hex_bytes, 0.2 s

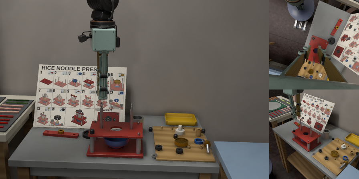R -109 387 1217, 0 100 0, -20 0 98, 34. Camera 1406, 1 30 96, 100 -3 0

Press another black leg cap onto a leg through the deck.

5BA8837FE8027F5662CE1
